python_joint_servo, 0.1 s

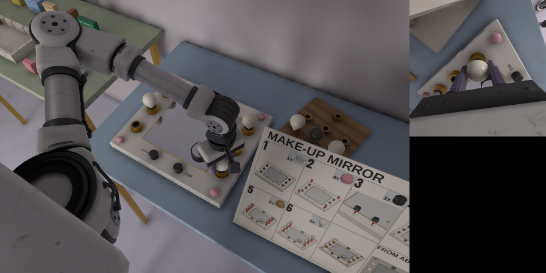R joints -52 104 104 137 90 70 34, 559 -74 82, 0 0 -100, -89 45 0, 44. Torso joints 667. Base. Camera 239 -264 787, 44 33 -83, 52 -85 -6
arm.servo_j([-0.911, 1.821, 1.815, 2.388, 1.573, 1.226, 0.596])
arm.gripper.move(0.044)
torso.move(0.667)
base.move(0.000, 0.000, 0.000)

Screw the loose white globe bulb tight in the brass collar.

arm.servo_j([-0.911, 1.822, 1.816, 2.389, 1.573, 1.224, 0.822])
arm.gripper.move(0.040)
